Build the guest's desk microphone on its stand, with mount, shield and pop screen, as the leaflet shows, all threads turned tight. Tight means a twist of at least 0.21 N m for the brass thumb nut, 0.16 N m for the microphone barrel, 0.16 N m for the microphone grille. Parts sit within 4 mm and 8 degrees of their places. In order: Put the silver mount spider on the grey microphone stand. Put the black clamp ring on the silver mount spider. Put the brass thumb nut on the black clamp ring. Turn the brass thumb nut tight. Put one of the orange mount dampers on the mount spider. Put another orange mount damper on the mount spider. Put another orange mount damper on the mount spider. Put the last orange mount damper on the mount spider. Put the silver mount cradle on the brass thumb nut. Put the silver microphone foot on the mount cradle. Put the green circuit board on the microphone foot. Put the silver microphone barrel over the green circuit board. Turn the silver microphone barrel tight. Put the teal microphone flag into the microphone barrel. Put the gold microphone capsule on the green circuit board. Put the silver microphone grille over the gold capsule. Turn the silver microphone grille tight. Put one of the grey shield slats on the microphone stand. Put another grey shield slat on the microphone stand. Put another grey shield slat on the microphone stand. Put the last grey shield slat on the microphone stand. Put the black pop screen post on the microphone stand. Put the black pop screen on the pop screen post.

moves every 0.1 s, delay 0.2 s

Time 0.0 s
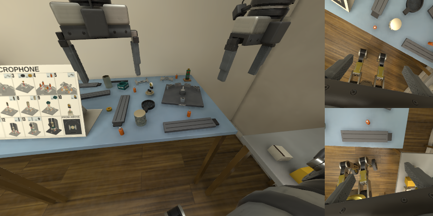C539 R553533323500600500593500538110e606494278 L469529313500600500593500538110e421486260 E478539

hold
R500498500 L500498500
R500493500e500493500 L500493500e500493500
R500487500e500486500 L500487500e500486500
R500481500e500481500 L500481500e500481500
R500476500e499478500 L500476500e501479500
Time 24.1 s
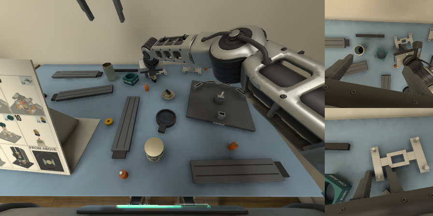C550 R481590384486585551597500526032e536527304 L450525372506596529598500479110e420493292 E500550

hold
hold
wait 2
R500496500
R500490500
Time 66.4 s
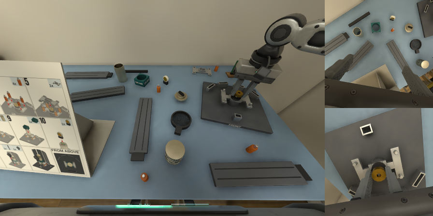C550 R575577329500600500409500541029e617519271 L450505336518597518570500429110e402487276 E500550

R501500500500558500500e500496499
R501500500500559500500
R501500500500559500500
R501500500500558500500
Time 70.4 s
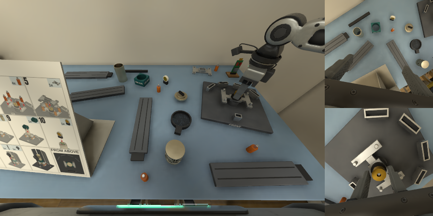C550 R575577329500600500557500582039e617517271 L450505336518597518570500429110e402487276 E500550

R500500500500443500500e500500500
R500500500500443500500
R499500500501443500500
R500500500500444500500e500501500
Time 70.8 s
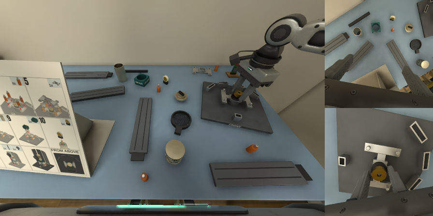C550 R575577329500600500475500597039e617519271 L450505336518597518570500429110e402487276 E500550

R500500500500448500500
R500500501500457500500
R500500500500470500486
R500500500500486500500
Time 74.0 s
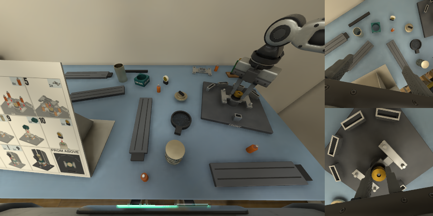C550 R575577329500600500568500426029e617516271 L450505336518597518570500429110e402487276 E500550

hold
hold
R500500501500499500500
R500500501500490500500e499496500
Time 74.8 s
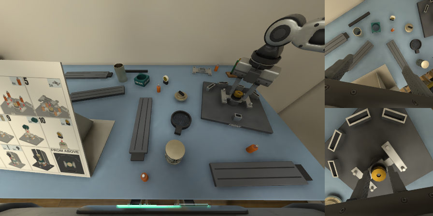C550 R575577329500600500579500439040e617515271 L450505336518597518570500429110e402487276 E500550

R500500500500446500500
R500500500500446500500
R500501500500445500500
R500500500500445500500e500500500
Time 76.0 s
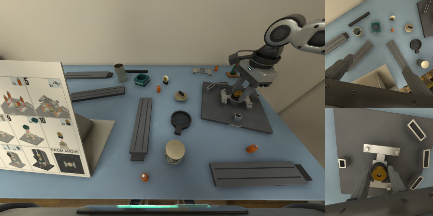C550 R575577329500600500481500598040e617519271 L450505336518597518570500429110e402487276 E500550

R500500500500446500500e501501499
R500500500500453500500
R500500500500464500485
R500501500500479500500
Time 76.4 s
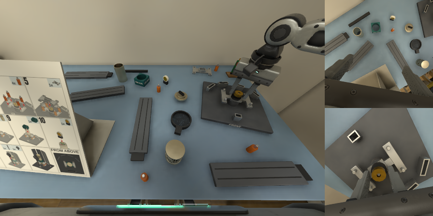C550 R575577329500600500415500553040e617519271 L450505336518597518570500429110e402487276 E500550

hold
hold
hold
R500500500500510500500
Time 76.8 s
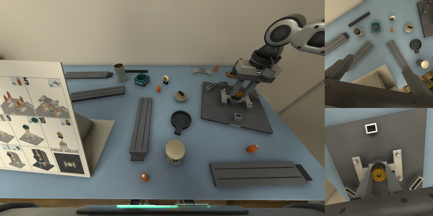C550 R575577329500600500402500521029e617520271 L450505336518597518570500429110e402487276 E500550

R500500500500523500500
R500500500500537500500e500496499
R500500500500548500500
R501500500500553500500
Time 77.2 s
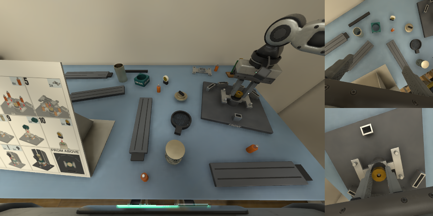C550 R575577329500600500407500537029e617520271 L450505336518597518570500429110e402487276 E500550

R501500500500555500500
R501500500500555499500e500496499
R501500500500555499500
R501500500500555500500
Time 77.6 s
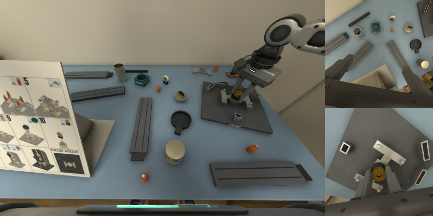C550 R575577329500600500459500591029e617519271 L450505336518597518570500429110e402487276 E500550

R501500500500554500500e501498498
R501500499500554500500
R501500499500555500500
R501500499500555499500e499498501
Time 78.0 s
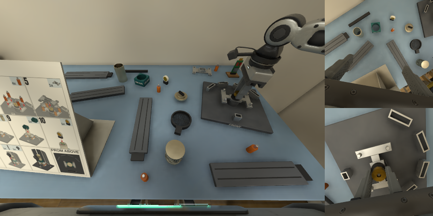C550 R575577329500600500538500592029e617518271 L450505336518597518570500429110e402487276 E500550

R501500499500555499500
R501500499500555500500e499496500
R500500499500554500500
R500500499500554500500
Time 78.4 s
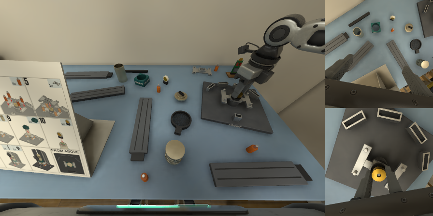C550 R575577329500600500594500534029e617517271 L450505336518597518570500429110e402487276 E500550

R500500499500554500500e500497499
R500500499500547500500
R500500499500536500500
R500500499500521500500
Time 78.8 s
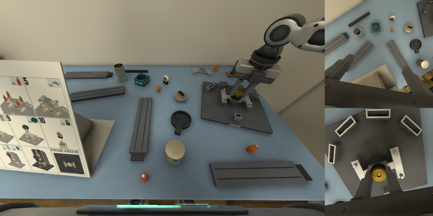C550 R575577329500600500589500455029e617516271 L450505336518597518570500429110e402487276 E500550

hold
hold
R500500499500500500510
hold
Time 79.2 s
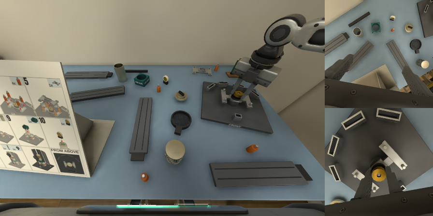C550 R575577329500600500568500427029e617516271 L450505336518597518570500429110e402487276 E500550

hold
hold
R500500500500499500500
R500500500500490500500
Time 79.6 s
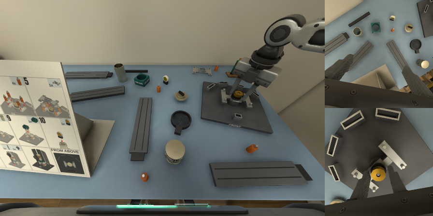C550 R575577329500600500568500427039e617516271 L450505336518597518570500429110e402487276 E500550

R500500500500477500500
R500500500500463500500e499498501
R500500500500452500500
R499500500500447500500
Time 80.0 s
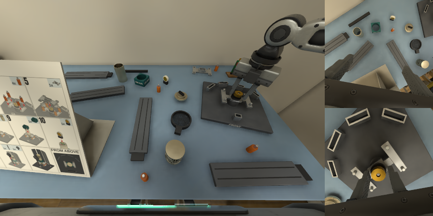C550 R575577329500600500579500439039e617516271 L450505336518597518570500429110e402487276 E500550

R500501500499446500500
R500500500499446500500e500500500
R500499500500446500500
R500499500500445500500
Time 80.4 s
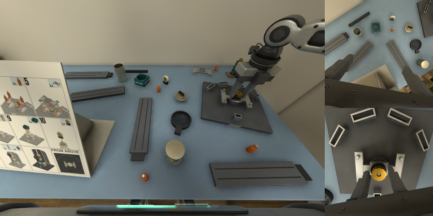C550 R575577329500600500599500511039e617517271 L450505336518597518570500429110e402487276 E500550

R500501500500445500500
R500501500500446500500e500500500
R500500500500446500500
R500499500500446500500
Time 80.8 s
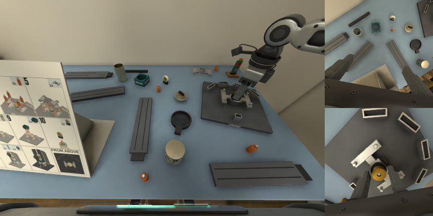C550 R575577329500600500559500580039e617518271 L450505336518597518570500429110e402487276 E500550

R501500500500446500500
R500500501500445500500e500500500
R500500500500445500500
R499500500500446500500
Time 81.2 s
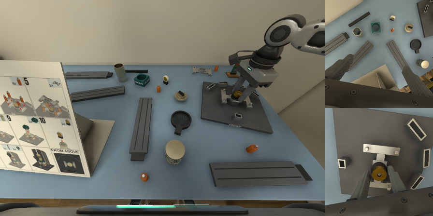C550 R575577329500600500482500598039e617519271 L450505336518597518570500429110e402487276 E500550

R500501500500447500500e500500500
R500500500500454500500
R500499500500464500485
R500500500500479500500
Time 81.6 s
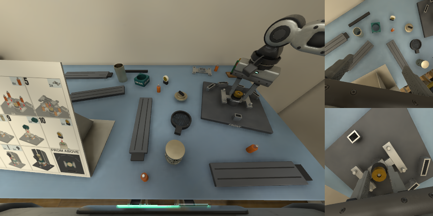C550 R575577329500600500416500554039e617519271 L450505336518597518570500429110e402487276 E500550

R500500500500492500500
hold
R500500500500501500500
R500500500500511500500
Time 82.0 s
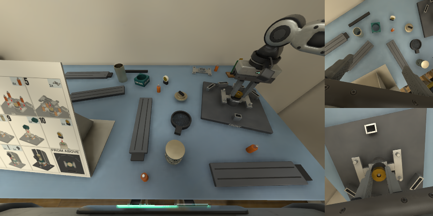C550 R575577329500600500402500522028e617519271 L450505336518597518570500429110e402487276 E500550

R500500500500523500500
R500500500500537500500
R500500500500548500500e500496499
R501500500500553500500
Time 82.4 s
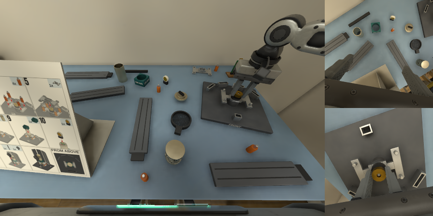C550 R575577329500600500407500538028e617520271 L450505336518597518570500429110e402487276 E500550

R501500500500554500500
R501500500500555500500
R500501500500555499500e500496499
R500501500500555500500
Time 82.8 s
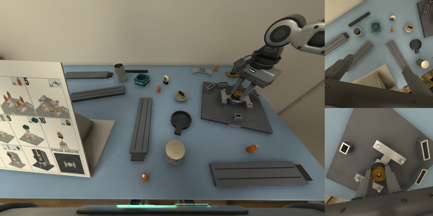C550 R575577329500600500459500591028e617519271 L450505336518597518570500429110e402487276 E500550

R501501500500554500500
R501501499500554500500
R501501499500555500500e499496500
R500501499500555500500
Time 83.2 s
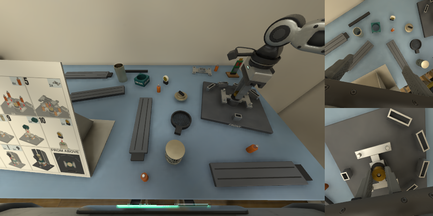C550 R575577329500600500539500592028e617518271 L450505336518597518570500429110e402487276 E500550

R500501499500555500500
R500501499500555500500
R500501499500554500500e499498501
R500501499500554500500
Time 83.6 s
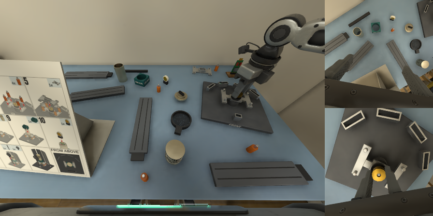C550 R575577329500600500594500533028e617517271 L450505336518597518570500429110e402487276 E500550

R500501499500554500500e499496500
R500501499500547500500
R500501499500536500500
R500501499500521501500
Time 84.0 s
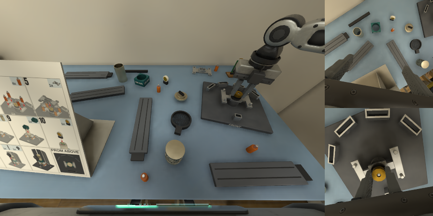C550 R575577329500600500589500454028e617516271 L450505336518597518570500429110e402487276 E500550

hold
R500500499500501500500
hold
R500500499500500500512
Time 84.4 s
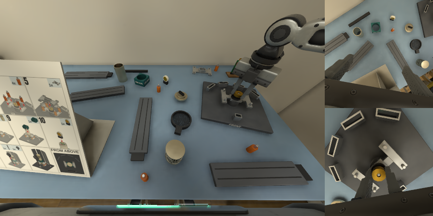C550 R575577329500600500567500426028e617516271 L450505336518597518570500429110e402487276 E500550

hold
R500500500500498500500
R500500500500489500500
R500500500500477500500
